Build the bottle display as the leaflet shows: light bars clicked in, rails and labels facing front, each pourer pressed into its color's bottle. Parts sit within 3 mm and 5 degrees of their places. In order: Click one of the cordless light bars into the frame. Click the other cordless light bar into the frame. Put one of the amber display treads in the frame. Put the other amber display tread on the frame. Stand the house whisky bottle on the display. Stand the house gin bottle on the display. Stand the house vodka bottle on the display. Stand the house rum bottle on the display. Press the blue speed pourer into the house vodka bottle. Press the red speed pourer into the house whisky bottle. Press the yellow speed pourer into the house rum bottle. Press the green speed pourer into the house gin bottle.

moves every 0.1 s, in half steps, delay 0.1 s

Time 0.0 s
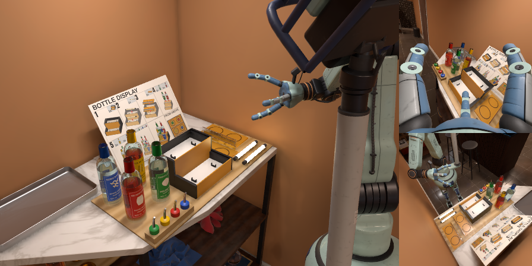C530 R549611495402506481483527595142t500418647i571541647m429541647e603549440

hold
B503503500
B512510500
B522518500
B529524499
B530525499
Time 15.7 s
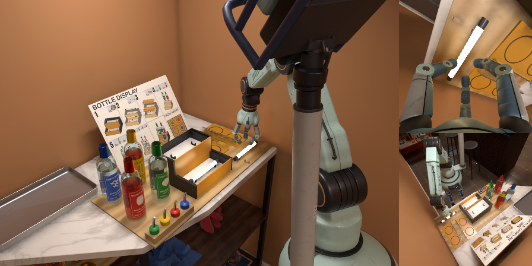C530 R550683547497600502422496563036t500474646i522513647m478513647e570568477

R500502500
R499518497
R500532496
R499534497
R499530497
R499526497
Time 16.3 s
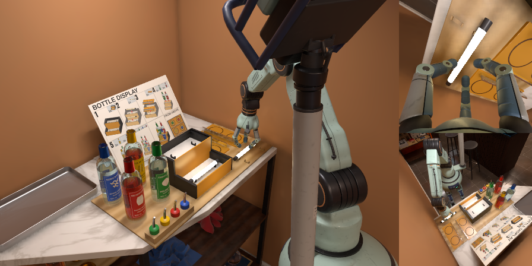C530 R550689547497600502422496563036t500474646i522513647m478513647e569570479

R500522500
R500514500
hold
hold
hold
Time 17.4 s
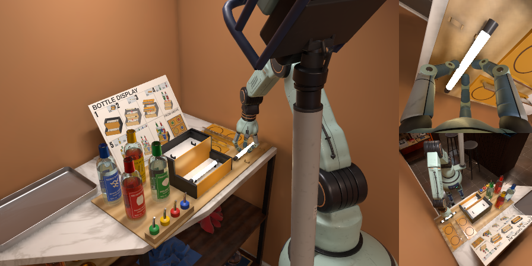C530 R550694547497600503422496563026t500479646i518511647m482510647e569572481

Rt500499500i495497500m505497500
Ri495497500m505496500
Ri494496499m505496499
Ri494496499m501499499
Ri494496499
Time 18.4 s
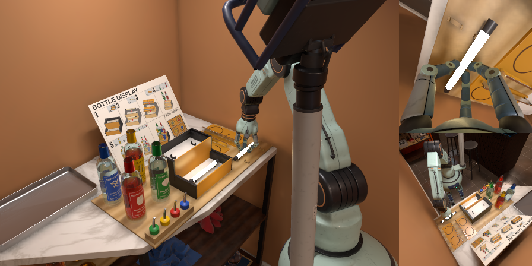C530 R550693547497600503422496563016t500479647i509507649m487508647e569572481

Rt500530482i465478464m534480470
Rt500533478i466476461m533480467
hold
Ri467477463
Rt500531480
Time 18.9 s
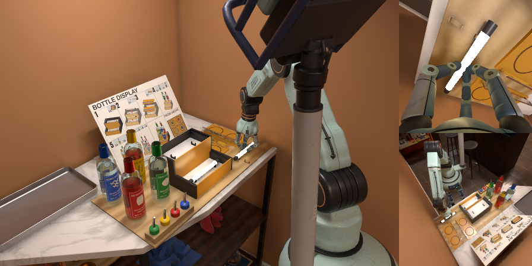C530 R550694547497600503422496563007t500483645i503506645m493506644e569572481

hold
hold
R497476498502500501500
R490452494507500504500
R468434484515500511500
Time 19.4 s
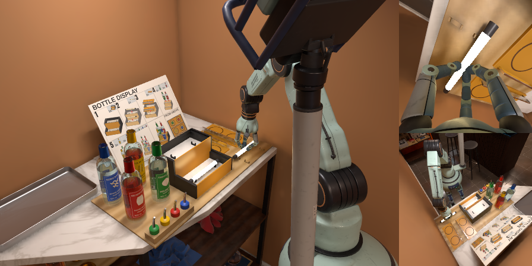C530 R549690546496600504422495562006t500483645i503506645m493506644e569571480

R448424473522500515500
R439420470525500516500
R435422468528500520500
R434420470529500521500
R435422468528500520500
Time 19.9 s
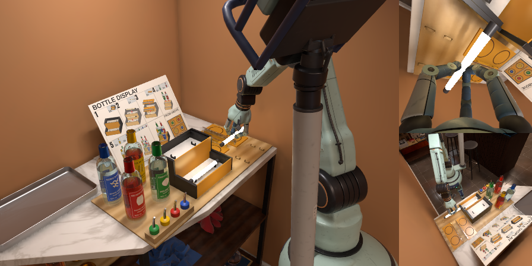C530 R534670540481595526425469559006t500483645i503506645m493506644e571558461

R429430467524500518500
R420442466518500513500
R412460464504500505500
R408478464489500496500
R414496470477500487500
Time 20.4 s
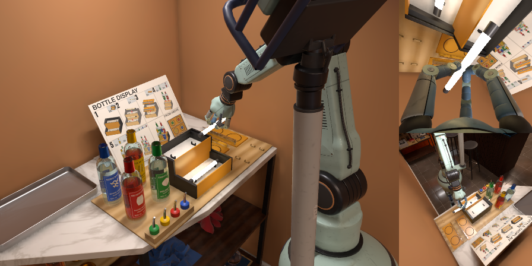C530 R513654531472588539429454553006t500483645i503506645m493506644e574551445

R421508474471498482500
R427518475470498481500
R427524475468498480500
R429528476469500482500
R434532479472500484500
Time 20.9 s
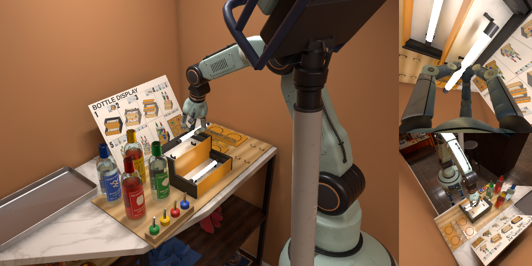C530 R493658522490599514423483561007t500483645i503506645m493506644e559559456

R455536486481498489500
R479534493491500495500
R495520497497500498500
hold
hold
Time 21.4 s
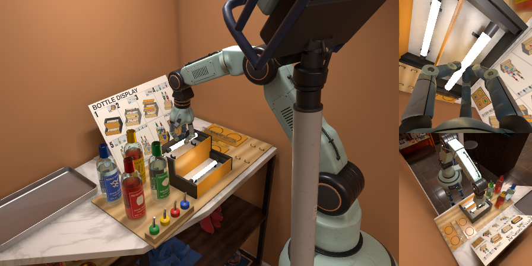C530 R485665519498600502422497563007t500483645i503506645m493506644e547569463

hold
R500516500503496504500
R498530499506492506500
R498530499504494505500
R498524499
R500524500502500501500
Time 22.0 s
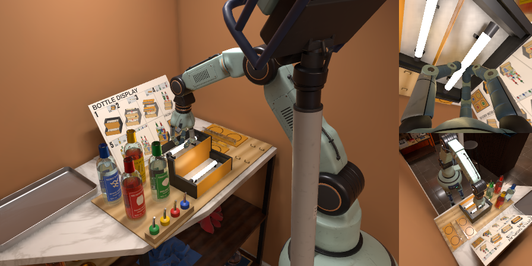C530 R484670519495600504420493559007t500483645i503506645m493506644e547569463

R500524500
R500522500
R500526500m532479468
R499528502
hold
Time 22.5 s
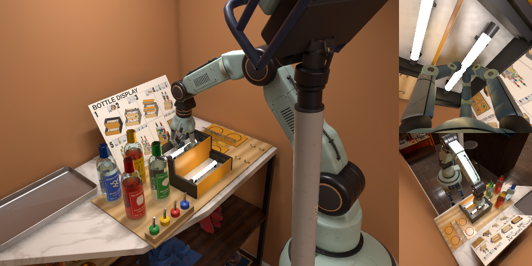C530 R485674519494600506420492559007t500483645i503507645m493507644e546570464

hold
R499518502
R499508502
R499500502
R499494502
R499492502
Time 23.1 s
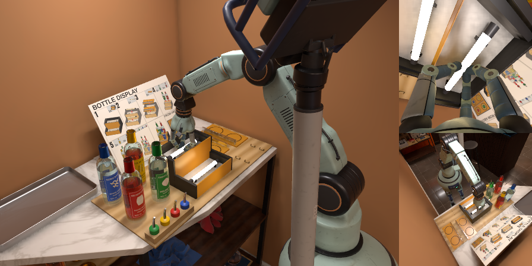C530 R485673519494600505420493559007t500483645i503507645m493507644e546570464

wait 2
Rt500516491i481486484m518488486
Rt500501500i499500500m501500500
Rt500498500i502501500m498501500
Rt500497500i503502500m497503500
Rt500493500i511505500m491505501
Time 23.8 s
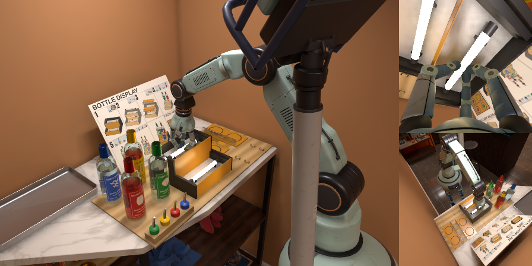C530 R484673519494600505420492559010t500480646i505507646m492507645e547570464

Rt500491500i513505500m490504501
Rt500495501i512504501m491503502
Rt500501501i508502501m494502501
Rt500504501
hold
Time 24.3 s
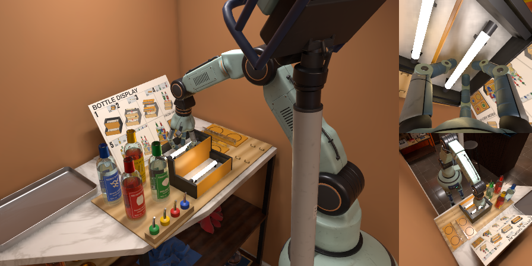C530 R484672519494600505420492559031t500473646i518512646m481511646e547569464

Rt500501500
hold
hold
R502484501502496501500t500498500i503500500m498501500
R506468506506490501500
R518464517512482502500
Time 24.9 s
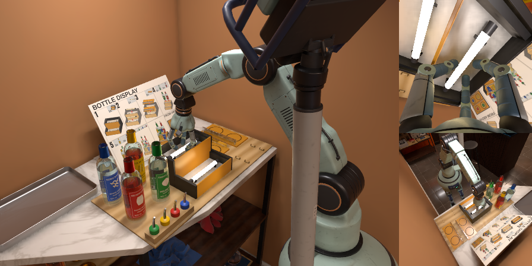C530 R484671519494600505419492558032t500476647i520513647m480513646e547569463

R528468527516474504500
R532474532520470505500
R532478532520470505500
R531480531520470505500
R531482531520470505500
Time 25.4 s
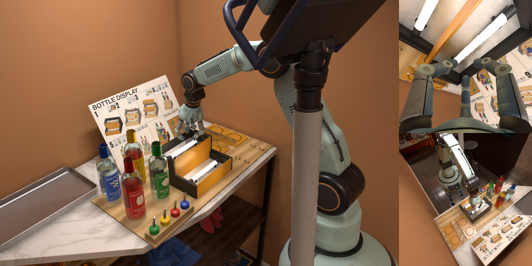C530 R491663526487598518409481536036t500474647i523513647m478513646e555563459

R531484531520472505500
R531486531521470503500
R531490531520468502500
R530494533515468502500
R533498535511466497500
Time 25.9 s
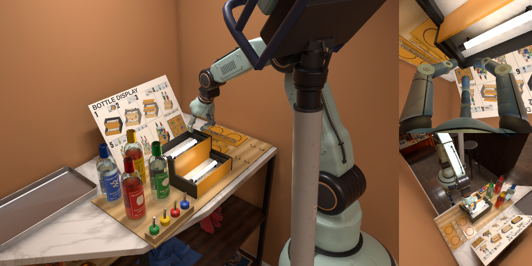C530 R499659535475592530404473504036t500474647i523513647m478513646e563558457

R532502537507466492500
R530506536500466488500
R529510535496466486500
R527512534494468483500
R526516531492470482500
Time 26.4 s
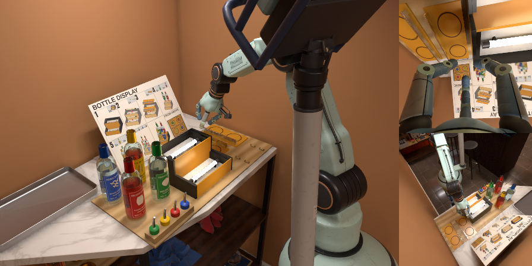C530 R507660545472593524406479472036t500474647i523513647m478513646e564561463

R524518530492470482500
R524520532491470479500
R524522532491470479500
R524524532492470482500
R524526530492470482500
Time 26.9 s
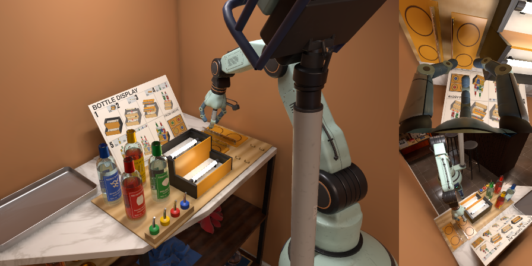C530 R514665553485598509416492447036t500474647i523513647m478513646e561569475

R524532530492470482500
R519538524494472483500
R514544520494472485500
R508548511498478492500
R503546506499488497500
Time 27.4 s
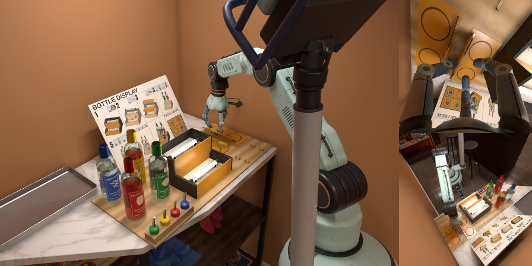C530 R520674560499600500433499426036t500474647i523513647m478513646e557581485

R501528503501494498500
hold
R500498500502500501500
hold
R500500500
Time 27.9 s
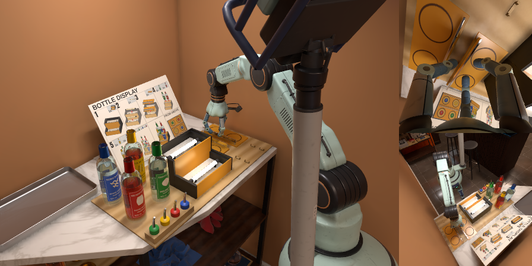C530 R520680561500600500438500422036t500474647i523513647m478513646e556584487

R500498500
R495484502502500501500
R490474506503500502500
R475490511505500503500
R464512519505500503500
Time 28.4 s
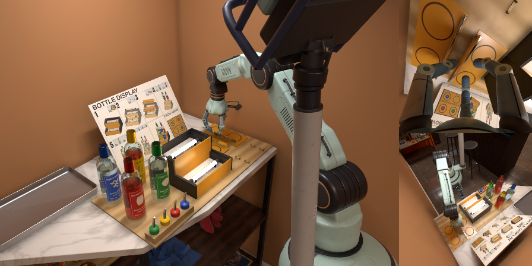C530 R519677561499600501437501422036t500474647i523513647m478513646e556583487

R466520520500500500500
R473514515493500496500
R487508507
hold
hold
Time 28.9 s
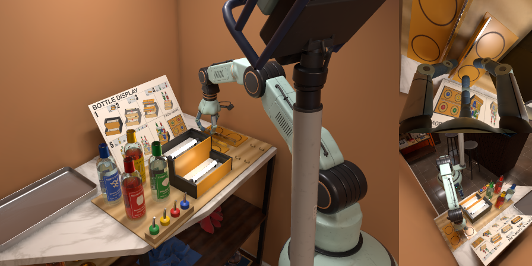C530 R512681565500600500438500422036t500474647i523513647m478513646e552592491

hold
hold
R500518500
R500534500
R502536501
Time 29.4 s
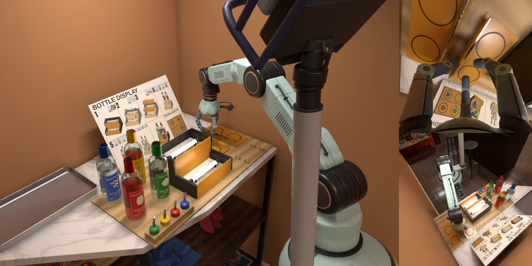C530 R512682565500600500438500422036t500474647i523513647m478513646e552592491

R502530501
R500526500
R500522500
R500514500
hold
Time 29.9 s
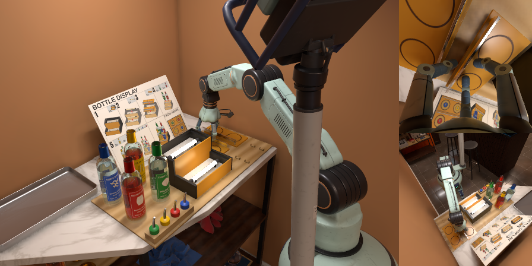C530 R512690565500600500438500422036t500474647i523513647m478513646e551595493

hold
hold
Rt500505500i495498500m504497500
hold
Rt500505500i495498500
Rt500505500i495497500m504498500
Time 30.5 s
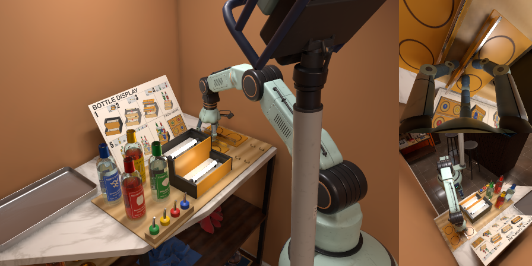C530 R512691565500600500438500422028t500478647i519511647m481511646e551595493

Rt500505500i495497500m504498500
Rt500505500i495497500m504498500
Rt500505500i495497500m504497500
Rt500505500i495497500m504497500
Rt500505500i495497500m504497500
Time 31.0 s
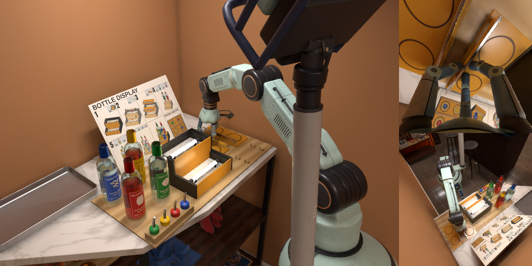C530 R512691565500600500438500422014t500486647i512507647m486508647e551595493

Rt500501500i495497500m504498500
Ri495497499m504498500
Rt500499499i494496499m505498500
Rm505497500
Rm505497499
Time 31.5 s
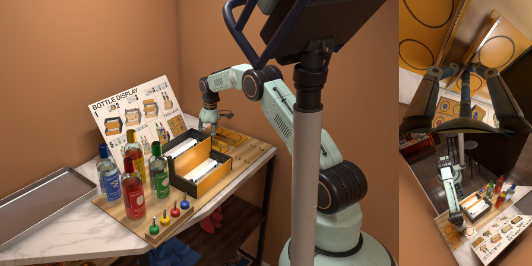C530 R512691565500600500438500422006t500486647i507505648m491505647e551595493

Rt500502499i497498498m502499498
Rt500514493i482489487m516490488
Rt500526484i469482471m529483473
Rt500533477i462478459m536479462
hold
Rt500530478
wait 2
R500474500500504500500
R500444500500508500500
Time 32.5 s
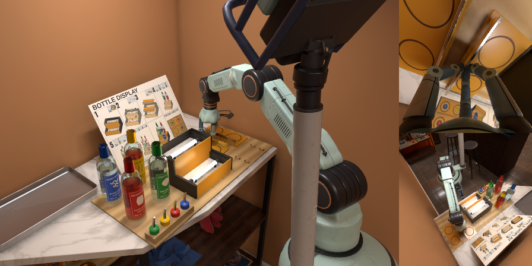C530 R513691565500600500438500422000t500489645i504503646m495503645e551595493

R501414498499510502500
R501398498499512502500
R501388498497514501500
R501390498497514501500
R501390498499514502500
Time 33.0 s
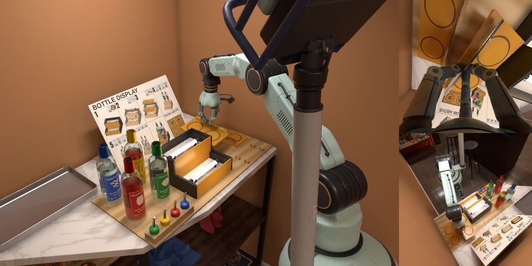C530 R513668565499600500430500429000t500490645i504504646m495504645e553588489

R501392498500514500500
R499390497498516499500
R500394496497516501500
R504398484498522503500
R511410467499526502500
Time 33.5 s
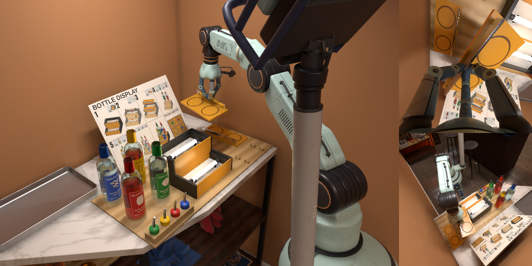C530 R512638565499600500420499439000t500490645i504504646m494504645e554586488

R521442443497528501500
R526476425497528501500
R530500414499528502500
R533516404499530502500
R535526401498530503500
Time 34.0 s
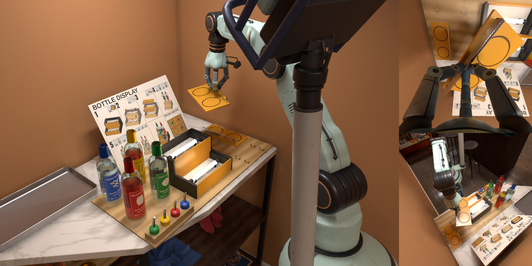C530 R518626549498600500407498462000t500490645i504504646m494504645e562567472

R535528401498530503500
R535530401499532502500
R534530400499532502500
R533528401497532501500
R534528402496532503500
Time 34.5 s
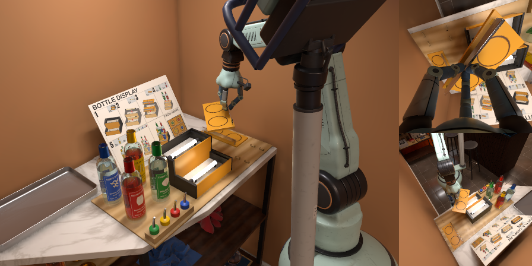C530 R528634522496600501400496491000t500490645i504504646m494504645e574552447

R534528402498530503500
R534528400499530502500
R523534407497532501500
R507542419496532503500
R484544447498534503500
